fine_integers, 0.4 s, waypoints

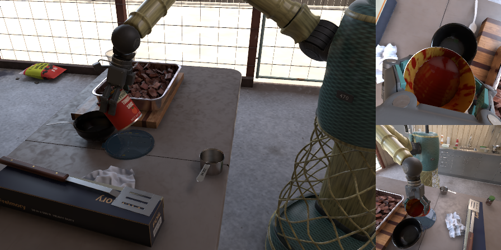R 864 -421 1012, 26 -11 -96, -67 -74 -10, 100. Camera 1166 494 1507, -47 -71 -53, -83 55 -1
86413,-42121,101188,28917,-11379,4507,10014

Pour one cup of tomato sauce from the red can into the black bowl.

86557,-43691,100837,29579,-11791,2970,8490
